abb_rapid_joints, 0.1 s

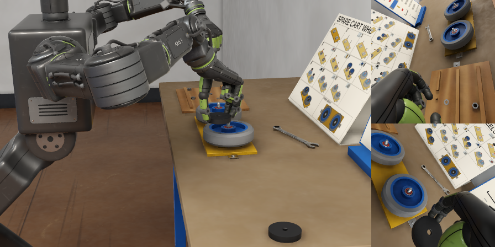R joints 112 67 -97 133 84 -63 37, 386 -176 111, 0 -1 -100, 83 56 -1, 52, tips 15 13 124, 24 80 125, 6 79 125, -10 43 56, -22 42 51. L joints 90 82 -74 97 117 -79 -43, 420 379 119, 0 0 -100, -51 86 0, 12, tips 17 -28 107, 17 -67 108, 6 -44 74, -10 -40 66, -21 -39 60. Torso joints 331. Base. Camera 200 -1458 508, 8 95 -31, 100 -9 -2
T_ROB_R: MoveAbsJ [112.1,67.4,-97.0,133.5,84.1,-63.4,36.6], vmax, fine, tool0;
T_ROB_R: g_MoveTo 51.5;
T_ROB_R: Set_thumb [15.2,13.2,124.4];
T_ROB_R: Set_index [23.7,79.9,125.5];
T_ROB_R: Set_middle [6.4,79.5,125.5];
T_ROB_R: Set_ring [-10.3,43.1,55.5];
T_ROB_R: Set_little [-21.9,41.6,50.7];
T_ROB_L: MoveAbsJ [89.6,82.1,-74.0,97.2,117.2,-78.5,-43.2], vmax, fine, tool0;
T_ROB_L: g_MoveTo 12.4;
T_ROB_L: Set_thumb [17.4,-27.6,106.5];
T_ROB_L: Set_index [17.4,-66.5,107.7];
T_ROB_L: Set_middle [6.4,-43.5,74.4];
T_ROB_L: Set_ring [-9.9,-40.2,66.0];
T_ROB_L: Set_little [-21.4,-39.3,59.7];
Set_torso [331.4];
Set_base [0.0,0.0,0.0];

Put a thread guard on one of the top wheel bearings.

T_ROB_R: MoveAbsJ [110.3,56.4,-95.8,131.9,79.7,-63.4,46.8], vmax, fine, tool0;
T_ROB_R: g_MoveTo 36.9;
T_ROB_R: Set_thumb [16.0,26.8,122.9];
T_ROB_R: Set_index [23.1,73.8,125.3];
T_ROB_R: Set_middle [6.4,72.5,124.3];
T_ROB_R: Set_ring [-10.5,43.4,55.3];
T_ROB_R: Set_little [-21.4,41.6,50.6];
T_ROB_L: MoveAbsJ [89.6,82.1,-74.0,97.2,117.3,-78.5,-43.2], vmax, fine, tool0;
T_ROB_L: Set_thumb [17.4,-27.4,106.6];
T_ROB_L: Set_index [17.1,-66.2,107.6];
T_ROB_L: Set_middle [5.6,-43.6,74.2];
T_ROB_L: Set_ring [-9.9,-40.0,66.1];
T_ROB_L: Set_little [-21.2,-39.3,60.1];
Set_base [-0.2,0.1,0.0];
